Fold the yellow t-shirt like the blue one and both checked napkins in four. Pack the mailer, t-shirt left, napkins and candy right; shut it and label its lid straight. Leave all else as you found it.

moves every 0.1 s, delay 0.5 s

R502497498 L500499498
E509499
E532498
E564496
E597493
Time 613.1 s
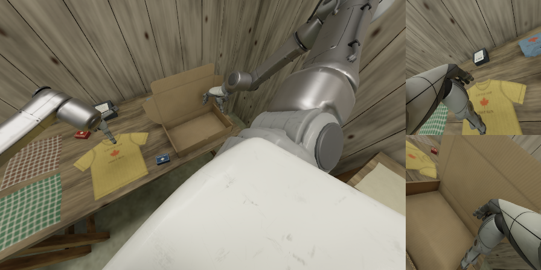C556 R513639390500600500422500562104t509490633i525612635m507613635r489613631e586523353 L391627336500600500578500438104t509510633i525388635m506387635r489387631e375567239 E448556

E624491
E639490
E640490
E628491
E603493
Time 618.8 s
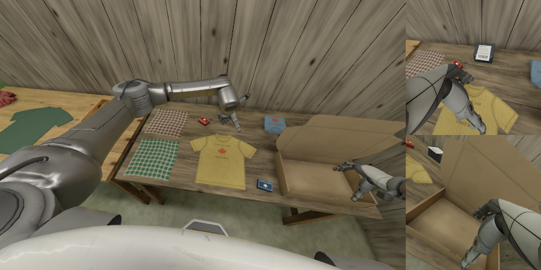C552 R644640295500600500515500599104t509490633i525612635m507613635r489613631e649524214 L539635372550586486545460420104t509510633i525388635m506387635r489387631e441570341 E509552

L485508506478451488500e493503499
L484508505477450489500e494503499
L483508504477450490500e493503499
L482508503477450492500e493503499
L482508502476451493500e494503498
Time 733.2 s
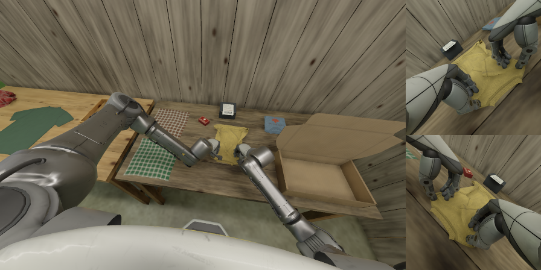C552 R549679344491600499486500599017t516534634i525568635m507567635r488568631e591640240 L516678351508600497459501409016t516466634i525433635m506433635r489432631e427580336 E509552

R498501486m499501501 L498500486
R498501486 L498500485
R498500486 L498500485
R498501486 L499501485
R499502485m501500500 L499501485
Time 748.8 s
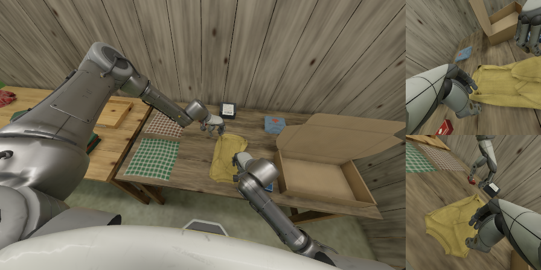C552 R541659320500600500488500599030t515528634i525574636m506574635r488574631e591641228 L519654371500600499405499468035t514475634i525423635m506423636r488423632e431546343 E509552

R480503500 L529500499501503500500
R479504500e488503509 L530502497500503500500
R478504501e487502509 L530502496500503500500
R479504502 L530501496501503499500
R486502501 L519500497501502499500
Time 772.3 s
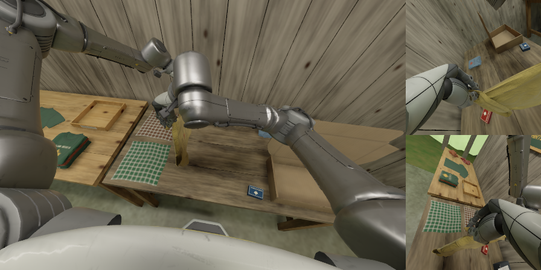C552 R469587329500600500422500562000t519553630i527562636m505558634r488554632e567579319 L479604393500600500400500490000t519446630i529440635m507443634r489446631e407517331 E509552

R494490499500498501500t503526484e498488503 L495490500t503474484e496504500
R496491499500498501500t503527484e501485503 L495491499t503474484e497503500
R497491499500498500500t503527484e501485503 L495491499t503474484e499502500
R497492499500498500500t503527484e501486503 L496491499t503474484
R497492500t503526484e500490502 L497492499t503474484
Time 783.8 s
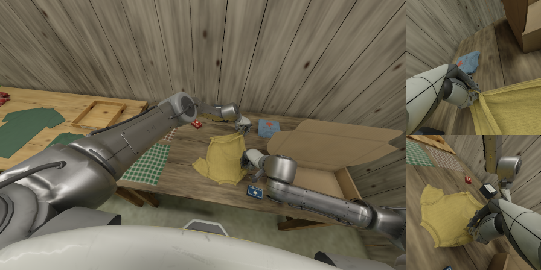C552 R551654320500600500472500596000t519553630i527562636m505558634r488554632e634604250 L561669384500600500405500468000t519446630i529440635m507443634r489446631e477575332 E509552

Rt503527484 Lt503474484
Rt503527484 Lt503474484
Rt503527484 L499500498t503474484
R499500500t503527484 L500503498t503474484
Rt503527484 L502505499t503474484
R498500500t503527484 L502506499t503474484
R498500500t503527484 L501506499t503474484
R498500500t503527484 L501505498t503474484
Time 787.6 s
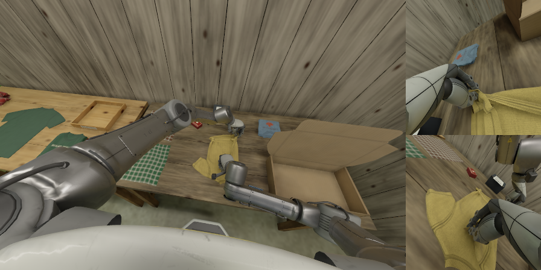C552 R525676327500600499494501600000t519553630i527562636m505558634r488554632e604629258 L553676386500600500405500467000t519446630i529440635m507443634r489446631e472583331 E509552

R513487496t503527484 L504494497501498498500t503474484
R515485495500499500500t503527484 L505494497501499497500t503474484
R515485496500498500500t503527484 L505494496501499497500t503474484
R514486496500498500500t503527484 L505495496501499497500t503474484
R514487496500498500500t503527484e517487500 L505496497501499497500t503474484
R514488496t503527484 L505497497501499497500t503474484
R514490496500499500500t503527484 L505497497501499497500t503474484
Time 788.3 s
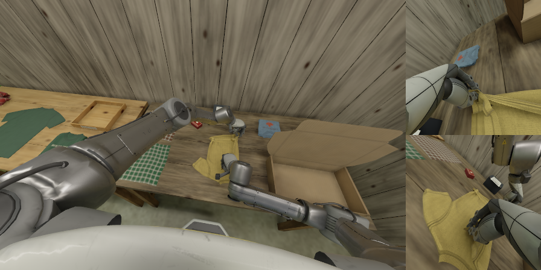C552 R529672326500600500493500600000t519553630i527562636m505558634r488554632e607627256 L555675386502600500406502466000t519446630i529440635m507443634r489446631e471581331 E509552

R514492496500498500500t503527484 L504497497502499497500t503474484
R514493496500498499500t503527484 L504498497502498497500t503474484
R514494496500498499500t503527484 L505499497t503474484
R514495496t503527484 L506500496501499498500t503474484
R516496495500499500500t503527484 L506500497501499497500t503474484
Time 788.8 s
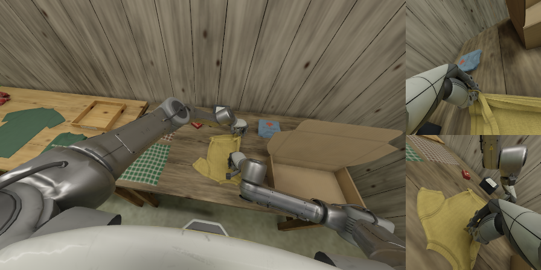C552 R538665324500600500490500599000t519553630i527562636m505558634r488554632e616621254 L559673385507600502407508465000t519446630i529440635m507443634r489446631e470582332 E509552

R516496495500498500500t503527484 L506500496501499497500t503474484
R515496495500498500500t503527484e517484494 L506500496501499497500t503474484
R515496495500499500500t503527484 L506501497501499497500t503474484
R513496496500499500500t503527484 L505501498501499497500t503474484
R510497496500498500500t503527484 L504500498502499498500t503474484
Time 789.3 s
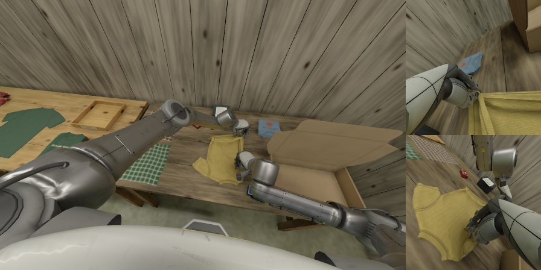C552 R546663323500600500486500599000t519553630i527562636m505558634r488554632e624616251 L562673384511599505408512463000t519446630i529440635m507443634r489446631e470583331 E509552

R507498497500498500500t503527484 L502500497502499498500t503474484
R505499498t503527484 L501499498501500497500t503474484
Rt503527484 L499498499501501496500t503474484
R498499499t503527484 L498498499501501496500t503474484
R495500500500501500500t503527484 L497498499502501496500t503474484
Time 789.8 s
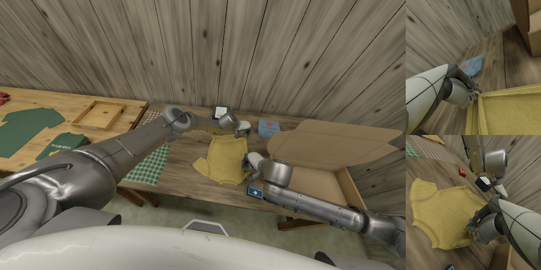C552 R554661321500600500483499599000t519553630i527562636m505558634r488554632e632609246 L566674383516598507409518461000t519446630i529440635m507443634r489446631e470588329 E509552

R494500500t503527484 L496497499502502496500t503474484
R493501500500502499500t503527484 L496496499502502496500t503474484
R492501501t503527484 L495495499501502496500t503474484
R491501501500501500500t503527484 L495495500501502496500t503474484
R490501501500501500500t503527484 L494495500502502496500t503474484
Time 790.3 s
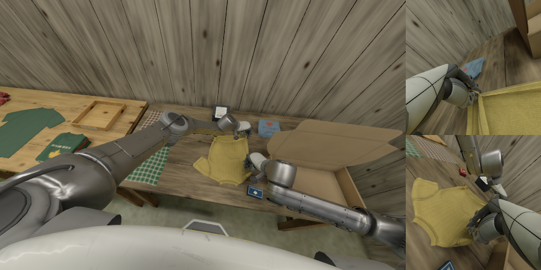C552 R556661320500600500482500598000t519553630i527562636m505558634r488554632e634606244 L567674383522597509410524463000t519446630i529440635m507443634r489446631e468592327 E509552

R490502501500502500500t503527484 L495496499502502495500t503474484
R490502501t503527484 L494496500501502495500t503474484
R490503501500501500500t503527484 L494496500501502496500t503474484
R490503501500502500500t503527484 L494496500502502496500t503474484
R490503501t503527484 L494498499502502496500t503474484
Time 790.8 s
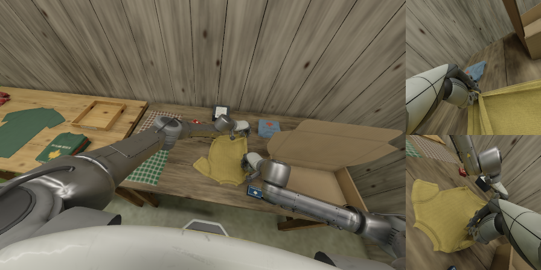C552 R552662321500600500484500599000t519553630i527562636m505558634r488554632e631610246 L566672383529595510411531467000t519446630i529440635m507443634r489446631e463597326 E509552

R491503500t503527484 L494498500501502496500t503474484
R491503501501501500500t503527484 L494499500501502495500t503474484
R491503501501502500500t503527484 L494500500501502495500t503474484
R491504501t503527484 L493500499501502495500t503474484
R491505501500501500500t503527484e493504507 L493500500501502495500t503474484
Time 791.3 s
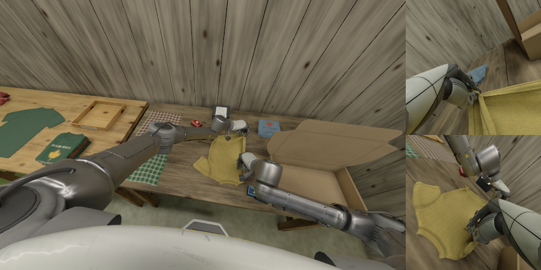C552 R547664322500600500487500599000t519553630i527562636m505558634r488554632e626615249 L563671384537592512412539472000t519446630i529440635m507443634r489446631e458602325 E509552

R492505501500502500500t503527484 L492502500502501495500t503474484
R491506501t503527484 L493502500502501494500t503474484
R490506501500501500500t503527484 L492502499501502494500t503474484
R491507501500501500500t503527484 L492502500501502495500t503474484
R491507501500501500500t503527484 L491502500501502495500t503474484
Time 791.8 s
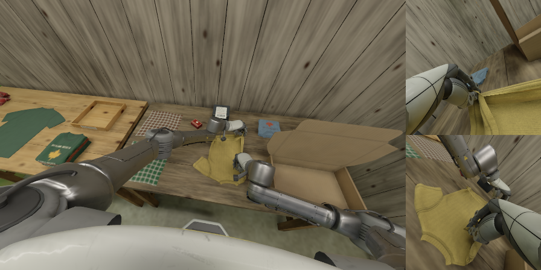C552 R543666323500600501489499599000t519553630i527562636m505558634r488554632e621619250 L561671384545589512415546476000t519446630i529440635m507443634r489446631e456607321 E509552

R491507501500502500500t503527484 L491503500502502495500t503474484
R490508501t503527484 L491504500502502495500t503474484
R490509501t503527484 L491504500501502495500t503474484
R491509501501501499500t503527484 L491504500501502495500t503474484
R492508500t503527484 L492504500501501496500t503474484
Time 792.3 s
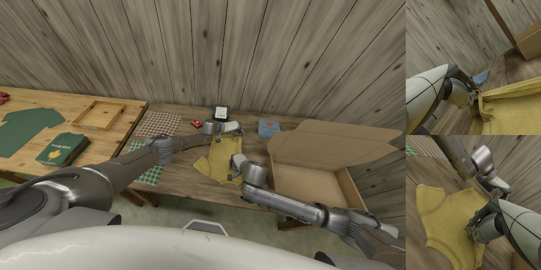C552 R539670324500600500492500600000t519553630i527562636m505558634r488554632e617622252 L558672385554583513419555480000t519446630i529440635m507443634r489446631e456612317 E509552

R494504500500501500500t503527484 L495501499t503474484
R497501499t503527484 L497498498500500499500t503474484
Rt503527484 Lt503474484
Rt503527484 Lt503474484
Rt503527484 Lt503474484
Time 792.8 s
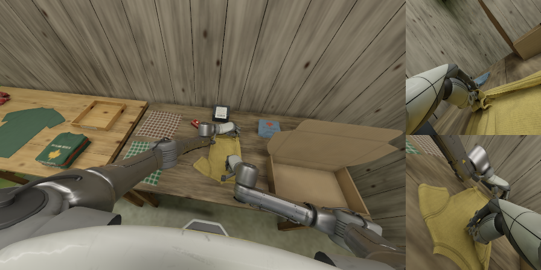C552 R534675325500600501494499600000t519553630i527562636m505558634r488554632e611626253 L554675386562578512424563484000t519446630i529440635m507443634r489446631e460614314 E509552

Rt503527484 Lt503474484
Rt503527484 Lt503474484
Rt503527484 L499497497t503474484
Rt503527484 Lt503474484
Rt503527484 Lt503474484
Rt503527484 Lt503474484
Rt503527484 Lt503474484
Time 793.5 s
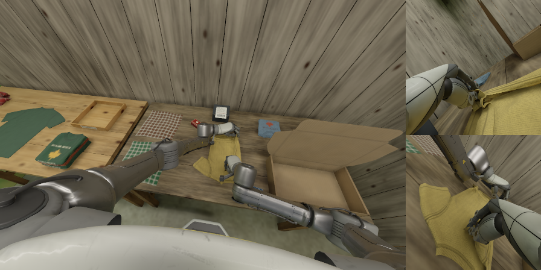C552 R533676325500600500495500600000t519553630i527562636m505558634r488554632e610627253 L553675386563577512425564484000t519446630i529440635m507443634r489446631e462614314 E509552

Rt502523487i495478490m500491496 Lt502478487i492519491m499508496
Rt500508496i496487495m501496498r500504500 Lt500493497i494511496m499503499r500497500
Rt498492503i497496499m501502501r500507500 Lt498509503i498503499m500498501r500494500
Rt498489504i497498500r500505500 Lt498512504i501504499
Rt497485504i498500499m500505501r500506500 L498498499t497517504i500501499m501492502r500494500
R499498500t498489502i498501499m500503500r500502500 L497497499t498513503i500501499m501495501r500498500
Rt499495501i499503500m500503500r500503500 L497496499t499506501i500497500m500496500r500497500
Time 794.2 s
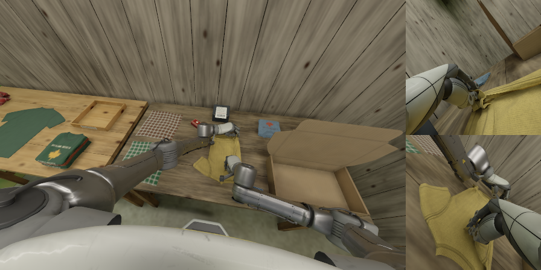C552 R533676325500600500495500600000t519553630i528562636m505558634r488554632e610627252 L553675385563577512425564484000t519446630i527439636m506443634r489446631e461615314 E509552

R498498499i500502500m500501500 L496496499t500500499m500499500
R498498499t500499499i501503500m500503500r500504500 L495496498t500501499i500496500m500498500r500496500
R498497499i501503500m500502500r500502500 L495496498t500501500i500497500
R498495500500499500500m500502500r500502500 L495494499500501502500t500502500i500497500m500497500r500497500
R498492499500497500500t500499500i500502500r500501500 L495490499499502504500m500498500
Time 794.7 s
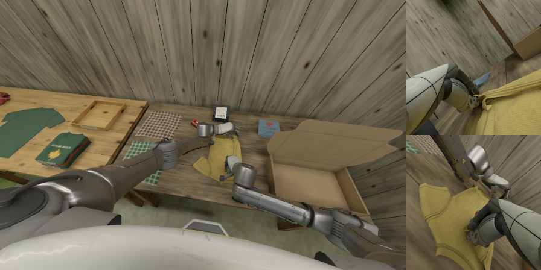C552 R533676326500600500495500600008t516538635i525561635m506562635r488562631e610627253 L553675386563577512425564484008t516463635i525439635m507437636r488438631e460614314 E509552

R498488499500496500500t499497500i500503500m500504500r500504500e505493509 L494487498499502505500t499503500i500497500m500497500r500497500
R497484499500496500500t500498500i500502500m500502500r500502500e505492511 L492484498499501506500t500501500i500498500m500499500r500499500
R496481499500497500500t499497500i500503500m500503500r500503500e504493511 L490483498499501506500t499503500i500497500m500497500r500497500
R495482499500497500500t500499500i500501500m500501500r500501500 L489483497499502506500t500501500i500499500m500499500r500499500
R495485499500496500500t499497500i500504500m500504500r500504500 L490486497499502506500t499504500i500497500m500497500r500497500
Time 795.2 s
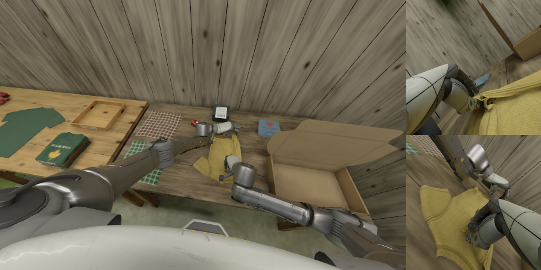C552 R533674326500600500494500600014t516535634i525565635m506565635r488566631e610627253 L551673386562578512424563485014t516465634i525434635m507434636r488434631e456614315 E509552

R495490500500495500500t499497500 L491490498499503506500i500497500m500497500r500497500
R495494500500494500500 L490494498499503506500
R494496500500493500500t500499500i499500500m501500500r501500500 L490496497500503505500t500501500i500500501m499500500r500499500
R493496501500493500500t500499500i500501500m500501500r500501500 L490496497500503505500t500501500i500499500m500499500r500499500
R491496501500492500500 L489496497500503506500m500499500
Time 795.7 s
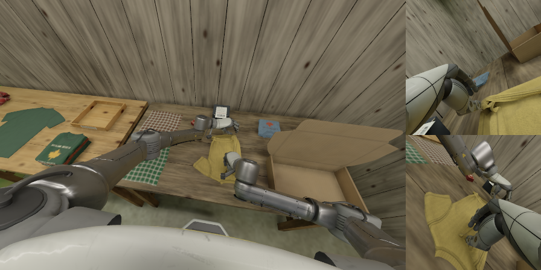C552 R531666325500600500487500599021t516532634i525569635m506569635r488570631e612624257 L546666385553584509417554486021t516468634i525431635m507431636r488430631e442608322 E509552

R490496501500492500500 L489496497500503506500
R490497501500493500500 L489497496499503505500
R489498501500493500500t500499500 L488497497499503505500
R488497502500493500500 L488497496500503506500
R486497502500492500500 L489497496500503506500
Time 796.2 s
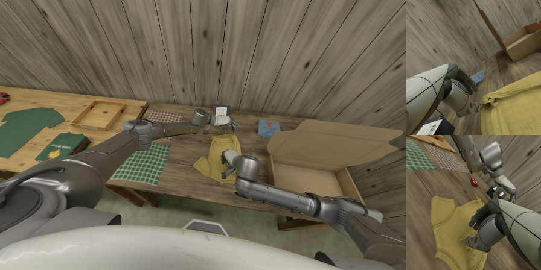C552 R528663326500600500476500597026t515529634i525572635m507572635r489573631e613621261 L541663384544589506411545489027t515471634i525428636m506428636r488427631e436600327 E509552

R486497503500492500500 L488498496500503506500
R486498503500493500500i500501500m500501500r500501500 L488497496500504505500t500501500i500499500m500499500r500499500
R484498503500493500500e494494515 L487497496499503505500
R483497503500493501500 L487498496499503506500
R483498504500493500500t500499500 L487498495500503506500
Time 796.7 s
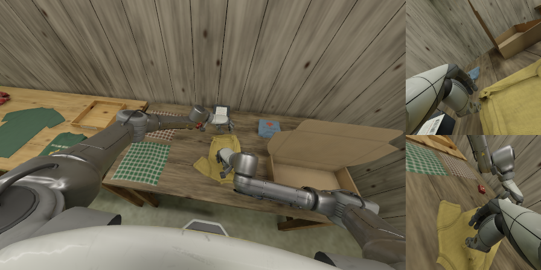C552 R523662327500600500463500593028t515528634i525573635m506573635r488574631e612619266 L535662383535594504406535494028t515471634i525427635m507427636r488427631e432592332 E509552

R482498504500492500500 L486498495500503506500t500501500
R481498504500492500500 L486498495500503506500
R480498505500493500500 L486498495500503506500
R479498505500493501500 L486498495500503506500
R479498505501493501500m500501500r500501500 L486498494499503505500i500499500m500499500r500499500
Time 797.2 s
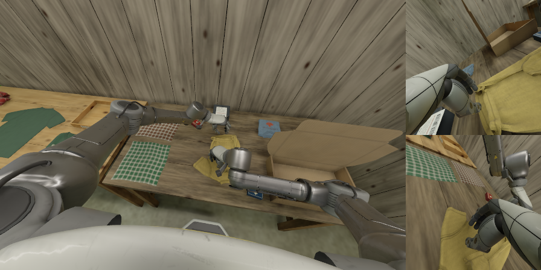C552 R515661329500600500450500587030t515528634i525574635m506574635r488574632e609617273 L528662381525597502403525499030t515472634i525426635m507426636r488426631e430584335 E509552

R478499505500493500500 L486498494499503505500
R477498505500492500500e485493519 L485498494500503506500
R476498505500492500500t500499500i500501500e485492519 L484498494500503506500
R477499506500493501500e483493517 L484499494500503506500t500501500
R476499506500493501500 L484499494500503506500
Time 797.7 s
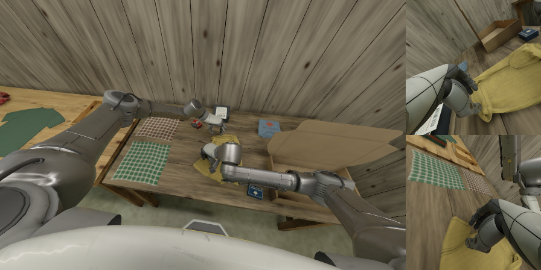C552 R504661332500600500438500579030t515527634i525574635m506574635r488575632e603615281 L520662379514599501401514505030t515473634i525426635m507426636r488426631e427577337 E509552

R482499504501495500500 L489498495499502504500
R492498502501498500500 L495498497
hold
R501499499
hold
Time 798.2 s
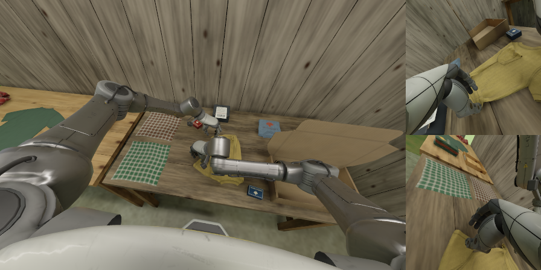C552 R492661336500600500428500569032t515527634i525575635m506575636r488575632e594613290 L511662376504600500401504510031t515473634i525425635m507425636r488425631e424570338 E509552

hold
hold
R501500499 L501500500
hold
hold
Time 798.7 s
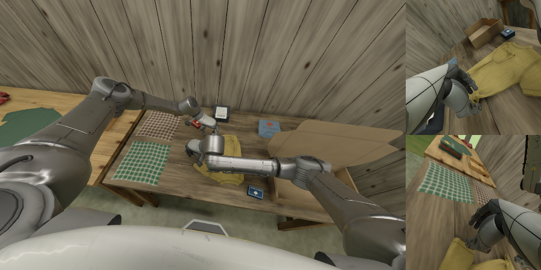C552 R487660337500600500424500566032t515527634i525575635m506575636r488575632e590612293 L508662375500600499401501512032t515474634i525425635m507425636r488425631e423567339 E509552

R501499498 L501499498
R502501498 L503501497
R503504499 L505503495501501501500
R505507499 L507505493
R505508498500501500500 L508506493500501500500m500499500r500499500
R505509498 L508508493500501500500
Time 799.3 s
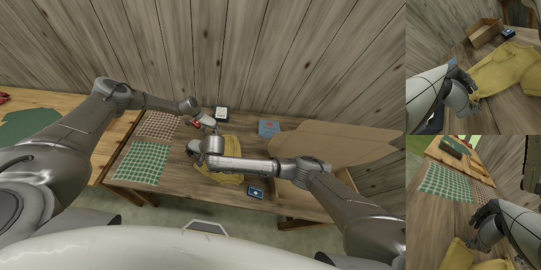C552 R487661337500600500424500566032t515527634i525575635m506575636r488575632e590612293 L508662376500600499401500512032t515474634i525425635m507425636r488425631e424568339 E509552

R505510499500501500500 L508508493
R505510499500501500500 L507509493500501500500
R505511498500501500500 L506509494
R504511498500501500500 L505510495501501500500
R503511499500501500500 L504510496501501500500
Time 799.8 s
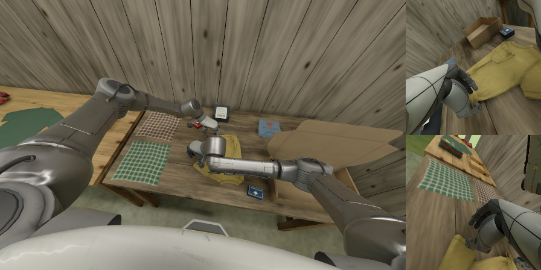C552 R489664337500600500425500566032t515527634i525575635m506575636r488575632e591613291 L511664374500600500401500513032t515474634i525425635m507425636r488425631e426569339 E509552

R502510499 L502510496
R502510499 L501509497
R501509499 L501509498
R500508498 L501508498
R500507499 L501506498
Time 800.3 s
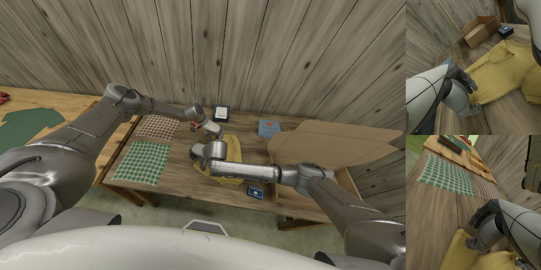C552 R491670337500600500426500567032t515527634i525575635m506575636r488575632e592616288 L514670371500600500401500515033t515474634i525425635m507424636r488424631e429573338 E509552

R501505499 L500505499
hold
R500500499
hold
hold
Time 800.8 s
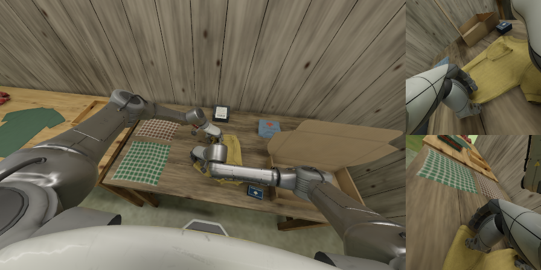C552 R492675337500600500426500568032t515527634i525575635m506575636r488575632e592618286 L515675370500600500401500515033t515474634i525425635m507424636r488424631e431578337 E509552

hold
R500500499 L500500499
R500502499 L500501499
R500503499
R500502499 L500500498
R500502499 L500500498
R500502499 L500501499
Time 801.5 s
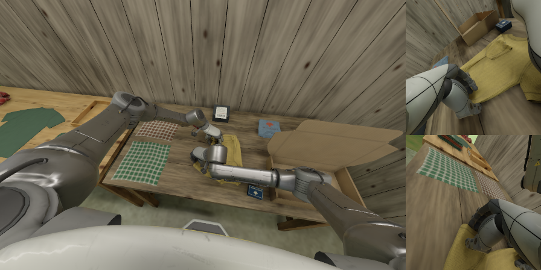C552 R492677337500600500426500568032t515527634i525575635m506575636r488575632e592619285 L515677370500600500401500515033t515474634i525425635m507424636r488424631e432579337 E509552

R500502499 L501501499
R501502499
R501502499 L500500499
R500502499t500499500
L500501499
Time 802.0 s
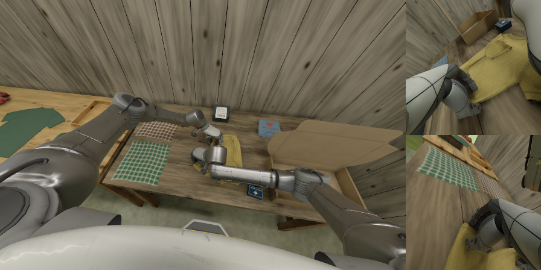C552 R492679337500600500426500568032t515527634i525575635m506575636r488575632e591619285 L515678370500600500401500515033t515474634i525425635m507424636r488424631e432580336 E509552

Rt500501500i500499500m500499500r500499500 Lt500499500i500501500m500502500r500502500
Rt500504500i499497500r500496500 Lt500496499i500502499m500502499r500505500
Rt501512498i499494499m500496499r500494500 L500500499t500499500i500501500m500502500r500501500
Rt502519495i499490497m500494498r500495500 Lt500496499i500501500m500501499r500503500
Rt501514496i500492498r500496500 L500501499t500491498i499504499m500503499r500504500
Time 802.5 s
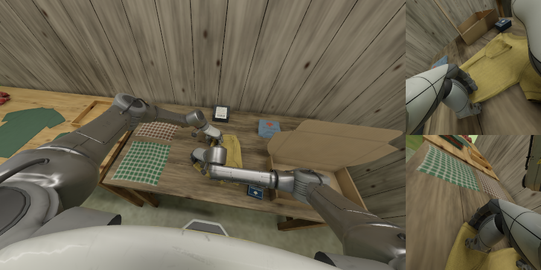C552 R492680337500600500426500568032t515526634i525575635m506575636r488575632e591620284 L515679370500600500401500515033t515474634i525425635m507424636r488424631e432581336 E509552

R500501499t499503500i500498500m500498500r500497500 Lt501487497i499507499m500504499
Rt498495502i500502501r500497500 Lt500491498i500505499
R501501499t498494502m500500501r500497500 L500500498t499498500i500502500r500502500
Rt498494502r500497500 L500501499t499503501r500503500
Rt498494502i501502501 L500501499t499504502i500499501m500500501
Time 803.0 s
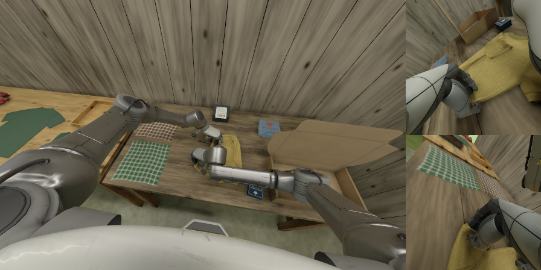C552 R492680337500600500426500568011t517540631i524566633m506570634r488569632e591620284 L515679370500600500401500515027t515470633i525427635m507427635r488428631e432581336 E509552

R501502499 Lt499504501i500498501
Rt499494502 L499501499t499503501m500500501r500501500
L499502499r500502500
hold
R501502499 Li501498501
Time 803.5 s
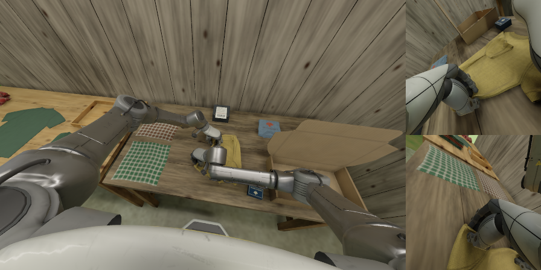C552 R492680337500600500426500568012t517539632i524567634m506568635r488564632e591620284 L515680370500600500401500515015t516463633i524433634m507431634r488433631e433582336 E509552

Rt499494502i500502501r500501500 Lt500502501r500499500
Ri500501501r500504500 Lr500495500
Rm500501501r500505500
Rt499497501i500499500m500500501r500502500 Lt500498500i500499501m500501501r500499500
R501502499t499500500i500498499m500499500r500498500 Lt500495499m499500500r500503500
Rt500507498i499494498m500497499r500495500 Lt501486496i499505499m500503499r500505500
Rt501513496i499492497m500496498 Lt502480493i499509497m500505498
Rt501515495i499492497m500496498 L499501499t501482494i499509497
